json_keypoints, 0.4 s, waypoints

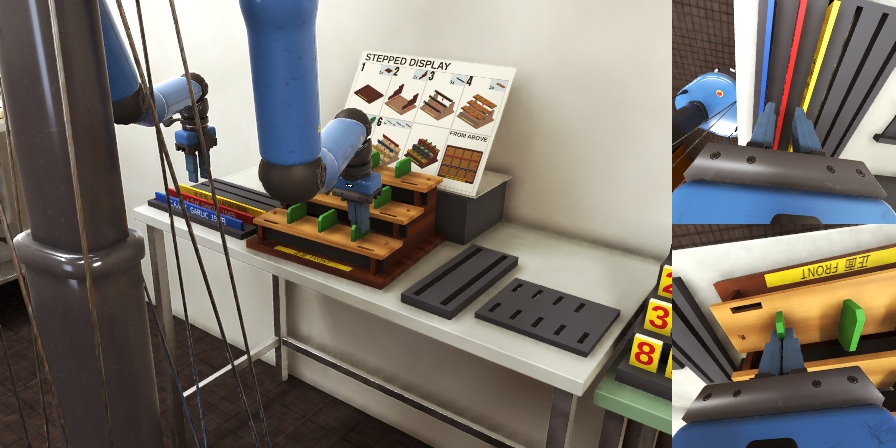R 463 -149 98, 17 -2 -98, 9 100 0, 7. L 541 351 103, 1 0 -100, 98 -18 1, 27. Base. Camera -677 -716 636, 81 44 -39, 48 -88 0
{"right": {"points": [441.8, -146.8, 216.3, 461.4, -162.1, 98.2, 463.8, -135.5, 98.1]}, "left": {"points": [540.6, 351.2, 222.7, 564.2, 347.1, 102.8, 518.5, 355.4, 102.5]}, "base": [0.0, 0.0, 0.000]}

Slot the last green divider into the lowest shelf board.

{"right": {"points": [441.3, -147.3, 215.0, 459.8, -173.1, 96.8, 464.1, -125.5, 96.8]}, "left": {"points": [541.9, 351.7, 208.1, 565.3, 347.6, 88.2, 519.6, 356.0, 88.0]}, "base": [0.1, -0.1, 0.000]}
